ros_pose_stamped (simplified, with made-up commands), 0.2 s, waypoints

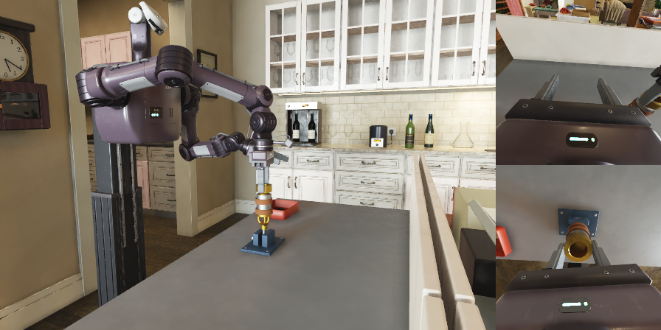R 522 21 197, 0 0 -100, 19 -98 0, 50. L 500 232 261, 95 0 -31, 0 -100 0, 76. Base. Camera 977 -976 420, -45 88 -14, 89 45 -1
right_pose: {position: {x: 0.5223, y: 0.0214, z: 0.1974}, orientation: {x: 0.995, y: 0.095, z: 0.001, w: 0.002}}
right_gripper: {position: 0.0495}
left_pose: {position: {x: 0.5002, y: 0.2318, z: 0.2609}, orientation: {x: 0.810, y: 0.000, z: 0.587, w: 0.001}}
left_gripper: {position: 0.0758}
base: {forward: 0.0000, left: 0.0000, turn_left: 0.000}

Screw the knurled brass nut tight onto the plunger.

right_pose: {position: {x: 0.5236, y: 0.0223, z: 0.1970}, orientation: {x: 0.945, y: -0.328, z: 0.001, w: 0.002}}
right_gripper: {position: 0.0385}
left_pose: {position: {x: 0.5005, y: 0.2324, z: 0.2601}, orientation: {x: 0.810, y: 0.000, z: 0.586, w: 0.001}}
base: {forward: -0.0006, left: 0.0000, turn_left: 0.000}
